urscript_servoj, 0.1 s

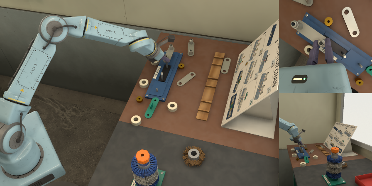R joints -33 56 -48 82 -103 -32 -29, 772 65 77, 61 -6 -79, -9 -100 1, 17. Torso joints 493. Base. Camera 245 -832 1056, 26 61 -75, 87 -49 -10
servoj([-0.5824, 0.9840, -0.8399, 1.4311, -1.7931, -0.5517, -0.5022])
rq_move(195)
set_torso([0.493])
set_base([0.000, 0.000, 0.0000])

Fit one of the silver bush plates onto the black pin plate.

servoj([-0.5786, 0.9871, -0.8292, 1.4359, -1.7818, -0.5384, -0.5221])
rq_move(254)
set_base([0.000, 0.000, -0.0001])
